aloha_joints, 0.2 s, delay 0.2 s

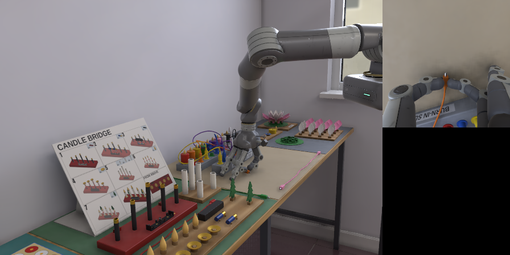R joints -3 86 -54 104 -64 -65 66, 430 -322 11, 4 2 -100, 88 47 4, 5, tips 0 -16 157, 30 104 173, 0 12 159, -30 108 170. Torso joints 915. Base. Camera 798 1182 570, -9 -97 -23, -99 10 -4
[-0.053, 1.508, -0.937, 1.823, -1.116, -1.138, 1.152, 0.03, 0.000, -0.016, 0.157, 0.030, 0.104, 0.173, 0.000, 0.012, 0.159, -0.030, 0.108, 0.170, 0.915, 0.000, 0.000, 0.000]

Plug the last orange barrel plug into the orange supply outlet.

[-0.052, 1.516, -0.930, 1.819, -1.112, -1.131, 1.151, 0.09, 0.000, -0.021, 0.157, 0.030, 0.108, 0.170, 0.000, 0.016, 0.159, -0.030, 0.109, 0.170, 0.915, 0.000, 0.000, 0.000]
